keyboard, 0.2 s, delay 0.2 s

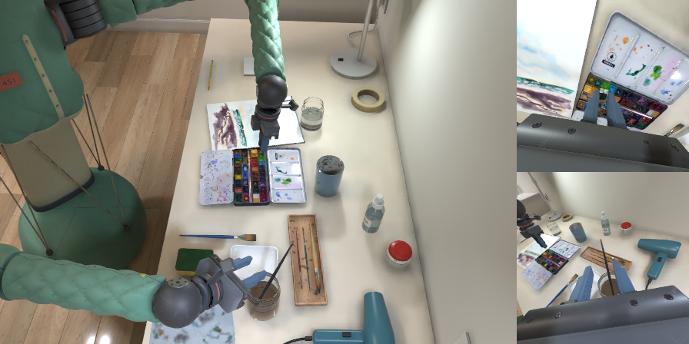R -7 920 499, 66 47 59, 67 0 -75, 36. L 19 1077 1010, -10 99 -5, 24 -3 -97, 14. Camera 1146, 0 77 64, 100 0 0

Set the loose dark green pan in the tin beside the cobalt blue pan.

L> a14 f10 w1 e3 x3
